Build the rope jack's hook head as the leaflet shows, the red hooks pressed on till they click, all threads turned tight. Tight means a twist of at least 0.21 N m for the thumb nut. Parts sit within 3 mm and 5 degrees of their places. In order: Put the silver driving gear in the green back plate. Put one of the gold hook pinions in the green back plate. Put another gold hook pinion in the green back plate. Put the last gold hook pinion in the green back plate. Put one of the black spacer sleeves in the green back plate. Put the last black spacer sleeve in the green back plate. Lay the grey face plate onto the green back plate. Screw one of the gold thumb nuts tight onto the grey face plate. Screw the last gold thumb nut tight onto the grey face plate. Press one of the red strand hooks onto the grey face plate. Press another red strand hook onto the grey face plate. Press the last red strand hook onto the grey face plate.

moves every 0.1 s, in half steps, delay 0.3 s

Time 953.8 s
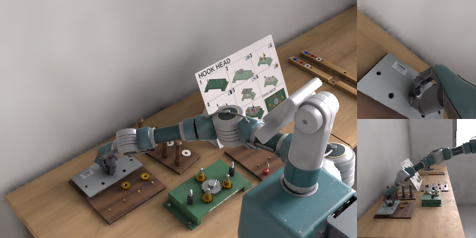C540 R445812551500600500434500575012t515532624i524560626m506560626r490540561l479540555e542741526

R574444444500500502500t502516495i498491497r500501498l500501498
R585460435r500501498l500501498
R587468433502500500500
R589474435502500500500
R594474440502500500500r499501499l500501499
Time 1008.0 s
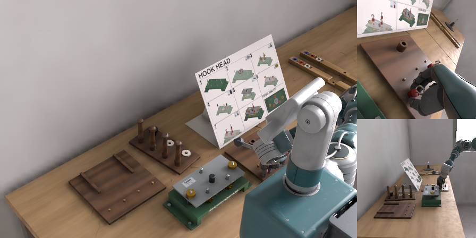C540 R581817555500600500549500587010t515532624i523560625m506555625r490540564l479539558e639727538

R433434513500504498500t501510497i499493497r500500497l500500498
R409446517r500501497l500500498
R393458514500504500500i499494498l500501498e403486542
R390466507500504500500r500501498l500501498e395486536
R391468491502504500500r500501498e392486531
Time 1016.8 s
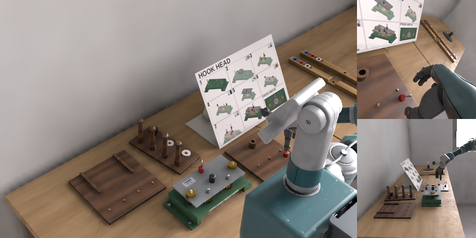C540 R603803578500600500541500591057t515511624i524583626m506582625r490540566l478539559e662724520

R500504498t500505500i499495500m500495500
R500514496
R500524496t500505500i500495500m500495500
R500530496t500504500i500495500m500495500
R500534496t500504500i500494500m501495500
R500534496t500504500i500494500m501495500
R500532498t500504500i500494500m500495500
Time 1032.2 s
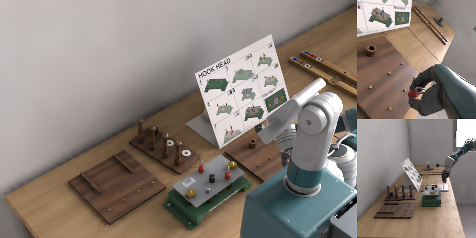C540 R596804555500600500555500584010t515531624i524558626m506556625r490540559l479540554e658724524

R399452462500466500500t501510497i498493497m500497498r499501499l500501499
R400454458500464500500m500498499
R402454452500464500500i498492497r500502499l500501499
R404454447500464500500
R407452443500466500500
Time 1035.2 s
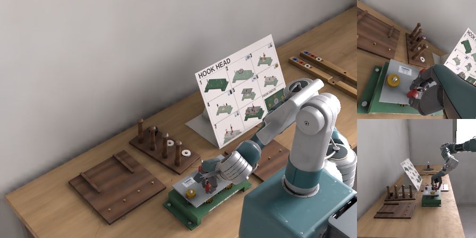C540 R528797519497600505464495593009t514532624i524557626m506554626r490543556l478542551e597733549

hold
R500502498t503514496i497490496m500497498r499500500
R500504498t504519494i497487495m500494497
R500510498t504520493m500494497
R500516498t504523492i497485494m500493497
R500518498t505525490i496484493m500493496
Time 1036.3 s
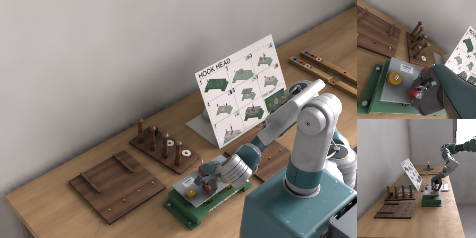C540 R528800520496600505464494593006t513533624i524557626m506551624r490543556l478542551e597734549

R500512496
R500506498
R500498498
R500492496
R500490496
Rt505518494i497487495m500495497
R500492496t505520493i497486494m500494497
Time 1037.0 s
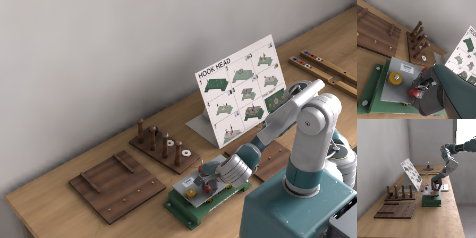C540 R528800519497600504464495593005t512534623i524557626m505551623r490543556l478542551e597734549

Rt505523492i497484494m500493496
Rt504526490i497483493m500491495
Rt503519493i497487495m500493496
Rt501506498i498496499m499498499
Rt500499500i499501500m499500500
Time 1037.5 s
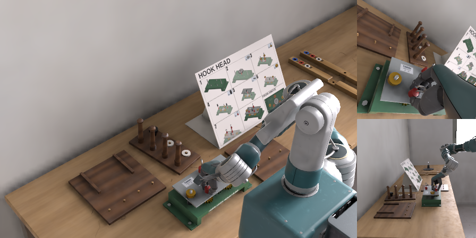C540 R528800519497600504464495593006t513534624i524558626m506551624r490543556l478542551e597734549

R498494498500502500500t500498500i499501500m500501500
R500494498t500498500i499502500m500502500
R500488498t500498499i500502499m500503499
R500478496500498500500t501495500i500506499m500508500r500499501l500499501
R500460496t502490500i500510499m500515500r500499502
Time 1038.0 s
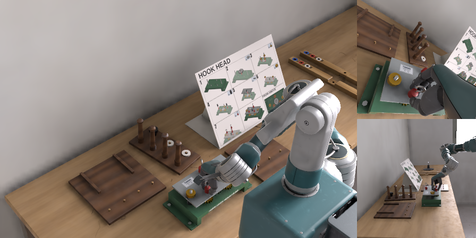C540 R528799519497600505465495593009t513532624i524560627m506553624r490543556l478542551e597734549

R500444498498500498500t502486501i500514500m500523501r500498506l501498505
R500426498t501486501i500514500m500519501r500499504l501499503
R500416498498500498500t501493501i500509500m500510501l501499506
R500416498r500500502
R500422498498500496500l500499504
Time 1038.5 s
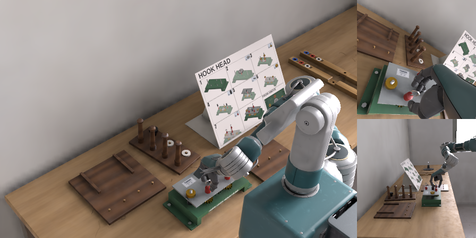C540 R528791519497600504464495593033t514521624i524571626m506569625r490541558l478540553e598729549

R500442498496500496500r500500502l500500502
R498460498496500496500r500500502
R500480498m501500500r500500502
Rr500500502
hold
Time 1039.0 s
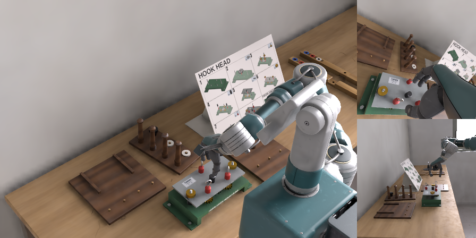C540 R528771519499600502464498593050t515514625i524580626m506579626r490541563l478539559e599718549

Rr500500501
hold
hold
hold
hold
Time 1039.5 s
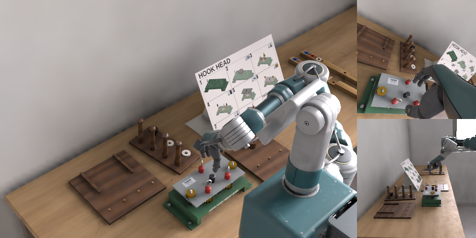C540 R528769519500600500464499593050t515514625i524580626m507579626r490541565l478539560e600717549

hold
hold
hold
hold
hold
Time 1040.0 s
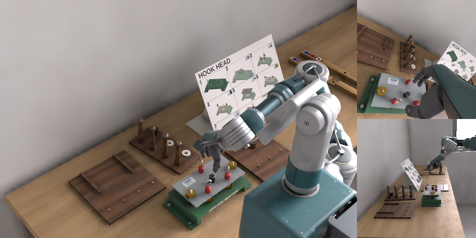C540 R528769519500600500464499593050t515514625i524580626m507579626r490540566l478539560e600717549

done
